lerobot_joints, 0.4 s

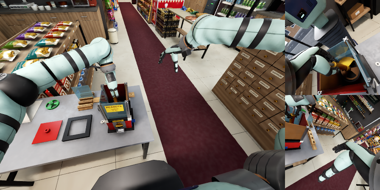R joints 101 82 -89 109 111 -57 36, 511 -233 381, 0 0 -100, 87 50 0, 81, tips 13 -10 103, 18 89 104, 3 90 105. L joints 88 29 -71 65 159 -124 -65, 478 46 279, 13 4 -99, 95 28 14, 14, tips 13 -25 104, 18 -53 105, 4 -51 105. Torso joints 303. Base. Head -12 45. Camera 108 -18 670, 64 -15 -75, -21 -98 1
{"right_j1.pos": 101.1, "right_j2.pos": 82.3, "right_j3.pos": -88.7, "right_j4.pos": 108.5, "right_j5.pos": 110.7, "right_j6.pos": -57.2, "right_j7.pos": 35.8, "right_grip.pos": 100, "right_thumb_x.pos": 12.6, "right_thumb_y.pos": -10.4, "right_thumb_z.pos": 103.3, "right_index_x.pos": 17.8, "right_index_y.pos": 89.0, "right_index_z.pos": 104.3, "right_middle_x.pos": 3.4, "right_middle_y.pos": 89.6, "right_middle_z.pos": 105.3, "left_j1.pos": 88.4, "left_j2.pos": 28.9, "left_j3.pos": -71.2, "left_j4.pos": 64.8, "left_j5.pos": 158.5, "left_j6.pos": -123.7, "left_j7.pos": -65.0, "left_grip.pos": 18, "left_thumb_x.pos": 12.9, "left_thumb_y.pos": -25.1, "left_thumb_z.pos": 104.3, "left_index_x.pos": 17.6, "left_index_y.pos": -52.7, "left_index_z.pos": 105.1, "left_middle_x.pos": 3.8, "left_middle_y.pos": -51.0, "left_middle_z.pos": 105.4, "t1.pos": 303.4, "forward.pos": 0.0, "left.pos": 0.0, "turn_left.pos": 0.0, "pan.pos": -11.9, "tilt.pos": 45.1}

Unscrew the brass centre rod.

{"right_j1.pos": 101.2, "right_j2.pos": 82.3, "right_j3.pos": -88.7, "right_j4.pos": 108.7, "right_j5.pos": 110.6, "right_j6.pos": -57.3, "right_j7.pos": 35.9, "right_grip.pos": 100, "right_thumb_x.pos": 12.6, "right_thumb_y.pos": -10.3, "right_thumb_z.pos": 103.3, "right_index_x.pos": 17.8, "right_index_y.pos": 89.0, "right_index_z.pos": 104.3, "right_middle_x.pos": 3.4, "right_middle_y.pos": 89.6, "right_middle_z.pos": 105.3, "left_j1.pos": 87.0, "left_j2.pos": 34.9, "left_j3.pos": -71.7, "left_j4.pos": 72.3, "left_j5.pos": 151.1, "left_j6.pos": -105.8, "left_j7.pos": -52.2, "left_grip.pos": 0, "left_thumb_x.pos": 12.9, "left_thumb_y.pos": -32.1, "left_thumb_z.pos": 102.3, "left_index_x.pos": 17.6, "left_index_y.pos": -47.7, "left_index_z.pos": 103.2, "left_middle_x.pos": 4.1, "left_middle_y.pos": -47.1, "left_middle_z.pos": 103.7, "t1.pos": 303.2, "forward.pos": 0.1, "left.pos": 0.0, "turn_left.pos": 0.0, "pan.pos": -11.8, "tilt.pos": 45.1}
